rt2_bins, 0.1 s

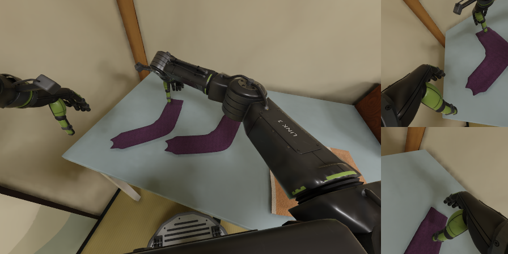R 673 2 59, 0 0 -100, 95 -32 0, 87, tips 15 -4 124, 21 97 126, 4 98 125, -12 98 122, -28 99 105. L 446 299 157, 0 0 -100, -100 6 0, 87, tips 15 5 124, 21 -97 126, 4 -98 125, -13 -99 122, -28 -99 105. Base. Head -8 49. Camera 99 -9 464, 65 -9 -76, -14 -99 0

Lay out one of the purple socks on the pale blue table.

0 128 128 124 128 128 128 76 128 132 128 128 125 128 128 124 128 128 124 128 128 125 129 128 125 123 128 128 116 75 128 124 128 128 131 128 128 132 128 128 132 128 128 131 129 128 128 128 128 128
